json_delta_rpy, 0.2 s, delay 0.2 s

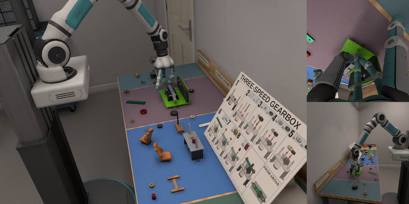R 549 195 61, 5 -19 -98, 94 -33 11, 2, tips 0 -8 145, 106 -34 135, 6 9 146, -5 6 146, -109 -36 133. Base. Camera 313 -1048 709, 10 85 -52, 98 -18 -11

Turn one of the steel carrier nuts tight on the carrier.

{"arm": {"position": {"x": -0.4, "y": 0.5, "z": 0.0}, "rotation": {"roll": 1.9, "pitch": -4.2, "yaw": -22.7}, "grip": 0.00, "thumb": {"thumb_x": 0.0, "thumb_y": 1.6, "thumb_z": -1.3}, "index": {"index_x": -1.5, "index_y": -0.3, "index_z": 0.6}, "middle": {"middle_x": -0.9, "middle_y": -1.3, "middle_z": -1.1}, "ring": {"ring_x": 1.4, "ring_y": -1.9, "ring_z": -0.8}, "little": {"little_x": 1.0, "little_y": 0.6, "little_z": 1.0}}}
